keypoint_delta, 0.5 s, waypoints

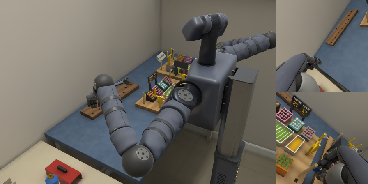R 403 825 1596, -6 100 4, -84 -7 54, 0, tips 15 41 124, 24 54 125, 7 52 125, -10 43 55, -22 42 51. L -175 653 906, 0 100 0, 48 0 -88, 96, tips 15 9 124, 21 -103 125, 4 -103 125, -12 -104 122, -27 -99 105. Base. Camera 976, -2 53 85, 100 3 0

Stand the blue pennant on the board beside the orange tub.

R500512501504500498504500498t503520492i497491497m498488494r500500500l501499501 L499500501500500498503501500t500500500i500500500m500500500r500500500l500497498 B500500500
